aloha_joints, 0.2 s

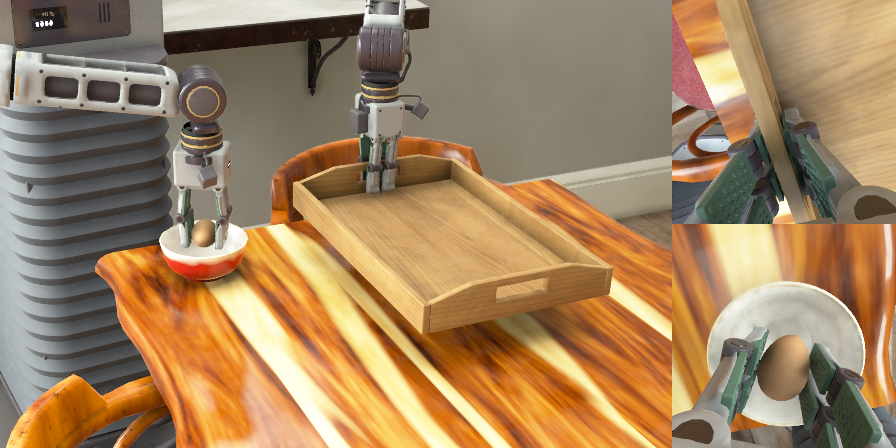R joints 82 13 -96 86 -97 82 -73, 535 66 838, -1 0 -100, -56 -83 0, 41. L joints 108 72 -122 108 90 -72 120, 523 394 861, 3 -1 -100, 100 -9 3, 11. Torso joints 308. Camera 2035 -552 1610, -79 45 -42, 49 87 2
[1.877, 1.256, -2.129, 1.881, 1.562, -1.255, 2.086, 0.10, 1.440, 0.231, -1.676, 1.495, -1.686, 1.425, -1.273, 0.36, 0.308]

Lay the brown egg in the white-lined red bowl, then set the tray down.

[1.885, 1.297, -2.129, 1.926, 1.509, -1.215, 2.106, 0.00, 1.406, 0.225, -1.701, 1.476, -1.716, 1.388, -1.276, 0.35, 0.309]
